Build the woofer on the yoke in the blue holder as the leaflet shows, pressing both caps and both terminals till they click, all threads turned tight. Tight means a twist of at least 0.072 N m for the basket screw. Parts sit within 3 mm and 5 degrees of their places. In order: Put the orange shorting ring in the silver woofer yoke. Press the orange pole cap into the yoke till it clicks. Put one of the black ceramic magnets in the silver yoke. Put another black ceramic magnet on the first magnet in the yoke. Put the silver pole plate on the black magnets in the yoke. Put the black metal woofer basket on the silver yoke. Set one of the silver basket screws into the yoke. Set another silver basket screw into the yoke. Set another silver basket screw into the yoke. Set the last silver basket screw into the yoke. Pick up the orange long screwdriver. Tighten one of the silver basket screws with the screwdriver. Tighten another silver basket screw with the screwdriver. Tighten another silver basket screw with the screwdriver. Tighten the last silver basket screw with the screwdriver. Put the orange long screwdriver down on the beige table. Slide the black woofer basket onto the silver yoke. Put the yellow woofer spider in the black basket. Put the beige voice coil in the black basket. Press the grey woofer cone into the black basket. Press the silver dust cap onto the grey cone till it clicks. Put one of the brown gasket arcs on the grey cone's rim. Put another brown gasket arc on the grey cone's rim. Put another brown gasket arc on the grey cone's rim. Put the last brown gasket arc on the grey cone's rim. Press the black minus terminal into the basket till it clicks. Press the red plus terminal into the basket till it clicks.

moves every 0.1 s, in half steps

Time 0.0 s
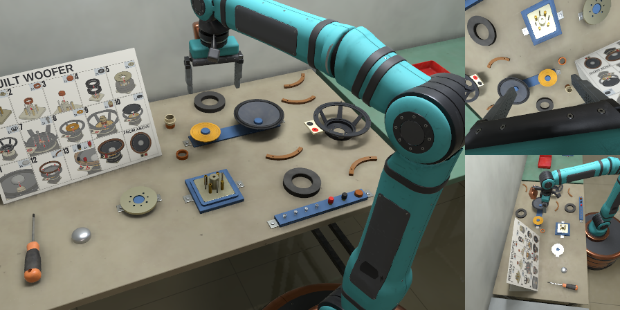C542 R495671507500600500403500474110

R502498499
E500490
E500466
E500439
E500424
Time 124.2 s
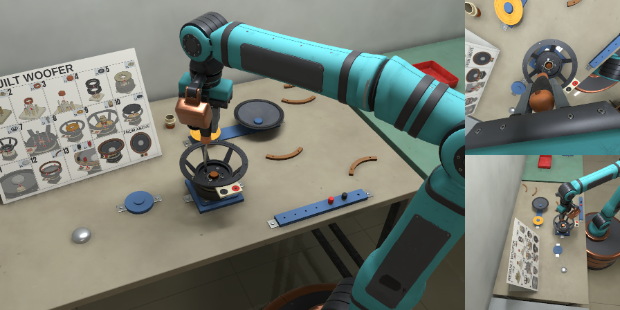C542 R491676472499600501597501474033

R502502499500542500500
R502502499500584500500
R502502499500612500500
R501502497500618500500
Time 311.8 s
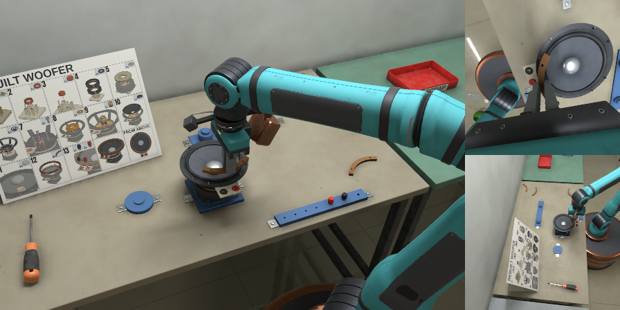C542 R505693454501600500460500592010

R495528491
hold
R501502498
hold
hold
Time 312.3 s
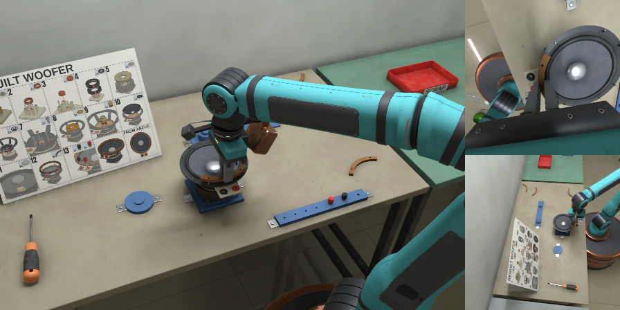C542 R504696453500600500460500592010

hold
R501502498
R501508498
R501512498500498500500
R501512498
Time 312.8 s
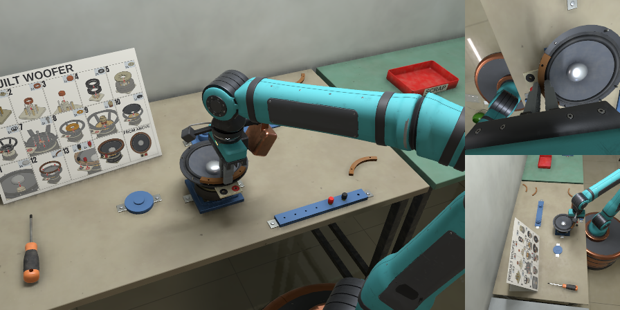C542 R504698453500600500460500592010

R501512498
R501508498
hold
hold
R501500498
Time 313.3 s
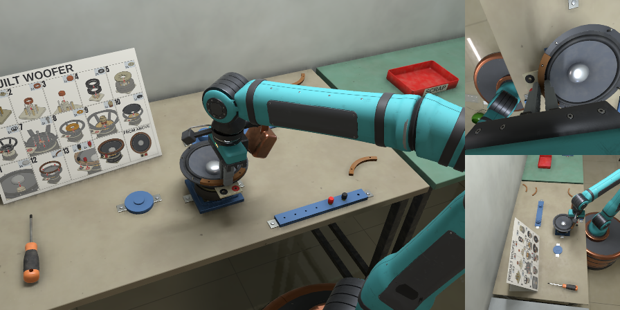C542 R504699453500600500460500592010

R501500498500500500510
R501500498500500500508
hold
hold
R501496498
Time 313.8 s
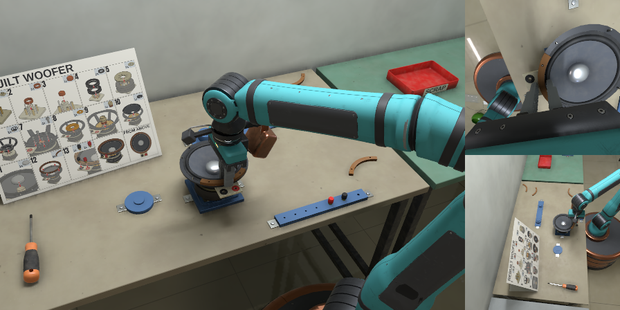C542 R504699453500600500460500592018

R501482498
R508464501
R541458520500496500500
R581464540500494500500
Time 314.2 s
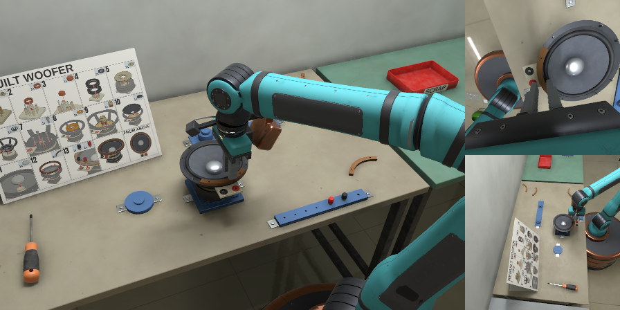C542 R508694455500600500458500591018

R607484555500492500500
R617504561502492501503
R616518560503490499500
R614522559501490498500
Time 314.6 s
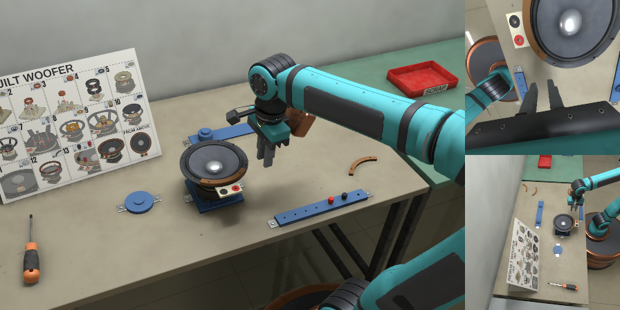C542 R529695466499600499453500588021

R610522557501490498500
R610524557502492496500
R608524556504492497500
R609524556504492498500
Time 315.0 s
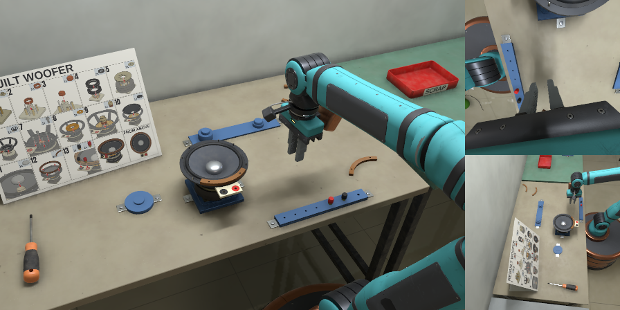C542 R549699477499600499448500586021

R611524556502492497503
R612524559502492497500
R615524561501490498500
R619528563501490498500
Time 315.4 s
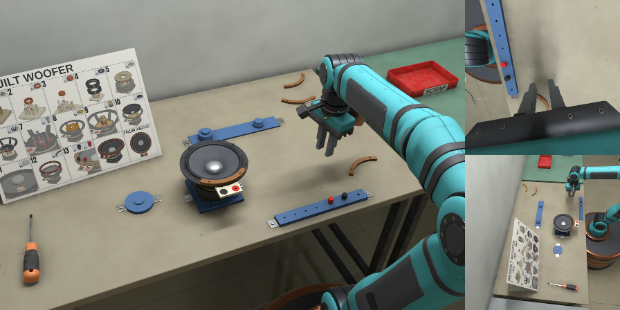C542 R567703486499600499444500583024

R624532566502490497500
R624542564502490497500
R617556560501490496500
R594566548500492497500
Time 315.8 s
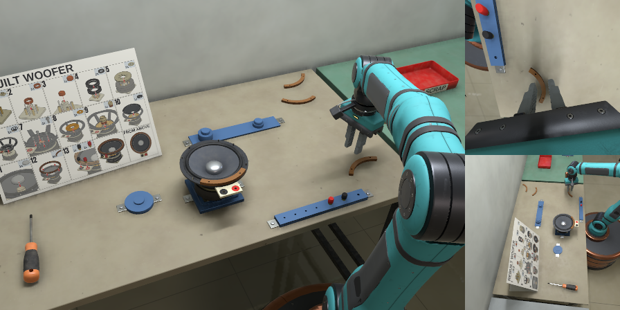C542 R591712499499600499439500579024

R558564529
R527546511
R509524502
hold
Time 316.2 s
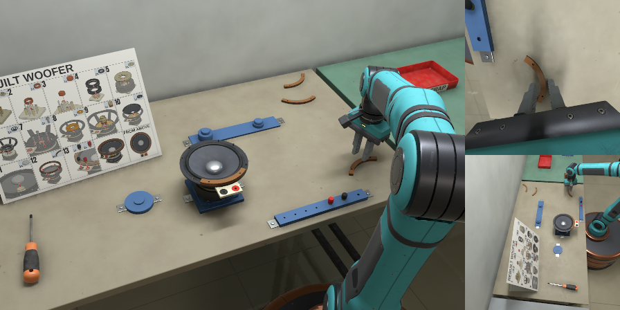C542 R596720502499600499438500578024

hold
hold
R500510497
R500520497
R498526496503500500500
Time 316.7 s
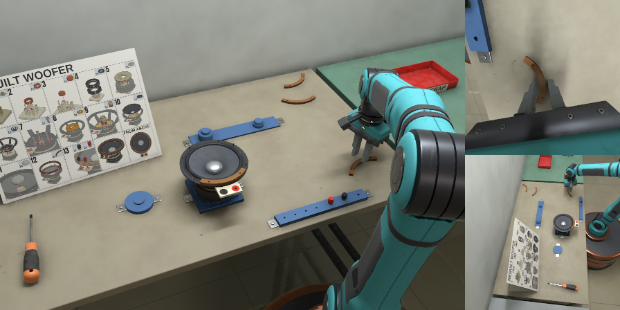C542 R596722502500600499438500578024

R500526497
hold
R500506497500498500476
hold
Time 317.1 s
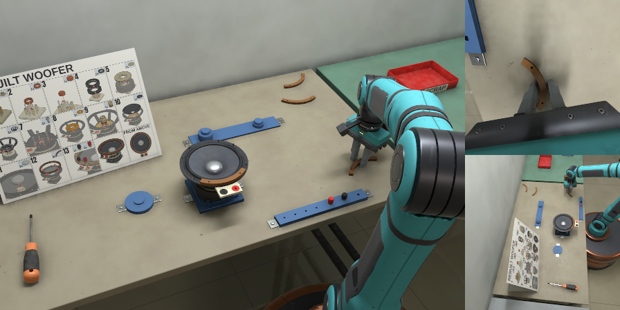C542 R596726502500600500437500578016

hold
hold
R500496500
R498482499
R491464498500502500500
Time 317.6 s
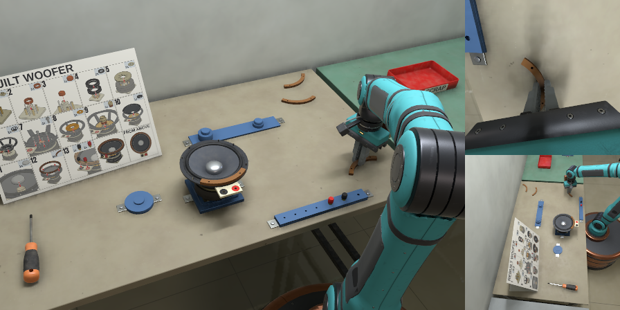C542 R596725502500600500437500578010

R461442494500504500500
R426430489500506500500
R394432485500508500500
R377440483500508500500
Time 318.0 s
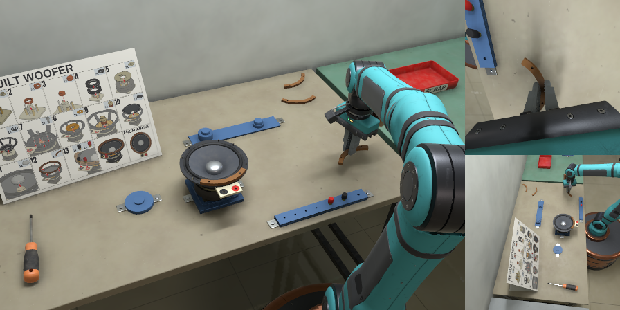C542 R585714500501600501440500580010

R368450483499508502500
R364454482500508503500
R364456481499510504500
R364456481499510504500
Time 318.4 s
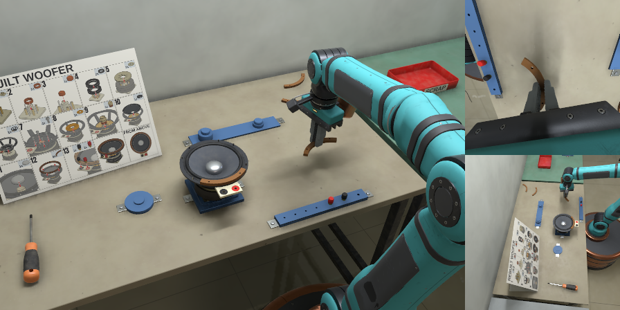C542 R560705497501600501444500583010

R364456481499510502500
R364456482499510502500
R363456481499510502500
R364458481498510503500
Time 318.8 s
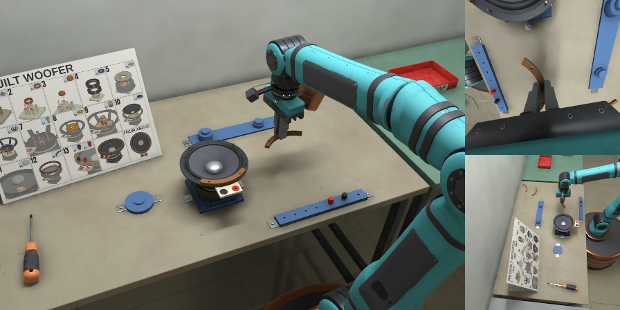C542 R535697494502600501450500587010

R363458481498510503500
R364458481499510502500
R363462481499510502500
R363472482499508502500
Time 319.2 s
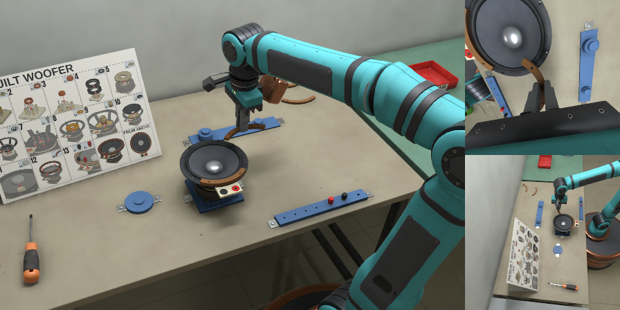C542 R510689491501600501456500590010

R373500482499508502500
R390528485499508502500
R428546489
R466546493
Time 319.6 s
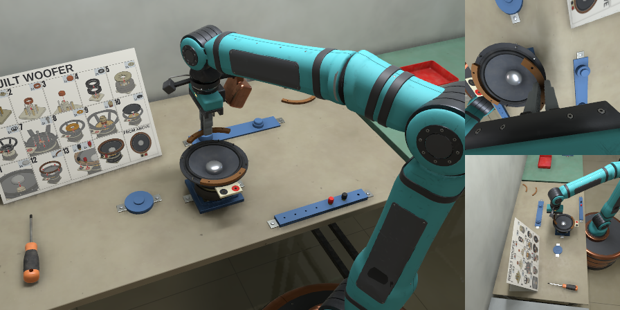C542 R491691489501600500460500592010

R493530497
hold
hold
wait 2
R503502499
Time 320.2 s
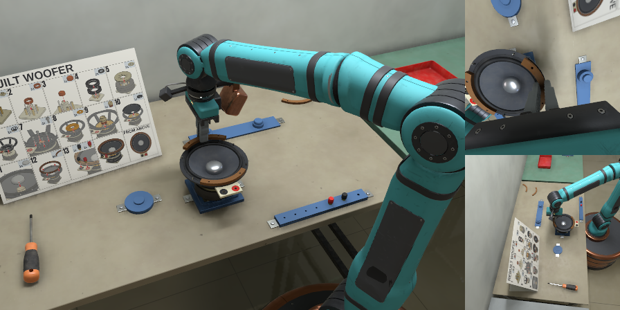C542 R488697488501600500460500592010

R503508499
R503512499499502502500
R503512499
R503510499
